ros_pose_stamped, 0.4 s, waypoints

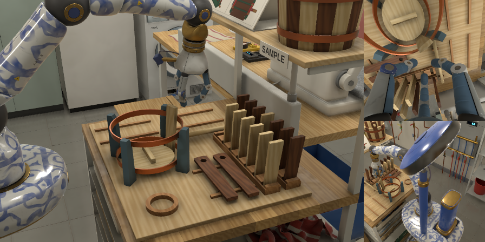R 584 27 1075, -7 14 -99, 73 68 5, 33, tips 0 -25 147, 21 12 147, -21 12 146. Base. Camera 171 -1031 1565, 31 84 -44, 93 -36 -2
pose: {position: {x: 0.5843, y: 0.0265, z: 1.0755}, orientation: {x: -0.394, y: -0.916, z: -0.051, w: 0.057}}
gripper: {position: 0.0334}
thumb: {thumb_x: 0.0000, thumb_y: -0.0250, thumb_z: 0.1468}
index: {index_x: 0.0213, index_y: 0.0124, index_z: 0.1466}
middle: {middle_x: -0.0211, middle_y: 0.0123, middle_z: 0.1463}
base: {forward: 0.0000, left: 0.0000, turn_left: 0.000}

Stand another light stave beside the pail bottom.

pose: {position: {x: 0.6487, y: 0.0002, z: 1.0665}, orientation: {x: -0.094, y: -0.988, z: -0.058, w: -0.106}}
gripper: {position: 0.0338}
thumb: {thumb_x: 0.0000, thumb_y: -0.0255, thumb_z: 0.1467}
index: {index_x: 0.0214, index_y: 0.0126, index_z: 0.1462}
middle: {middle_x: -0.0212, middle_y: 0.0122, middle_z: 0.1459}
base: {forward: 0.0000, left: 0.0001, turn_left: 0.000}
